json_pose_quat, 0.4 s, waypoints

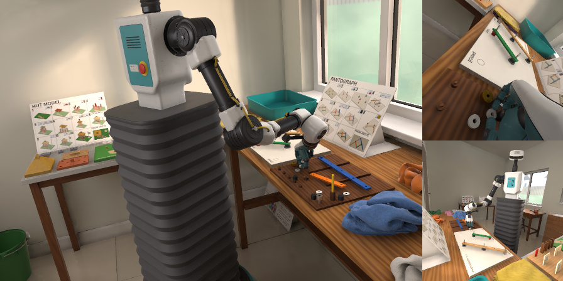R 385 -293 7, 0 0 -100, 60 80 0, 6, tips 18 31 106, 18 61 108, 7 43 67, -10 41 60, -21 40 54. Base. Camera -736 -1038 634, 62 71 -34, 72 -69 -12
{"arm": {"position": [0.385, -0.293, 0.007], "rotation": [0.001, 0.318, 0.948, 0.000], "gripper": 0.006, "thumb": [0.018, 0.031, 0.106], "index": [0.018, 0.061, 0.108], "middle": [0.007, 0.043, 0.067], "ring": [-0.010, 0.041, 0.060], "little": [-0.021, 0.040, 0.054]}, "base": [0.000, 0.000, 0.000]}

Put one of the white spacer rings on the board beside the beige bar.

{"arm": {"position": [0.393, -0.290, 0.060], "rotation": [0.000, 0.318, 0.948, 0.001], "gripper": 0.005, "thumb": [0.017, 0.032, 0.106], "index": [0.019, 0.058, 0.107], "ring": [-0.010, 0.041, 0.059], "little": [-0.021, 0.041, 0.053]}}
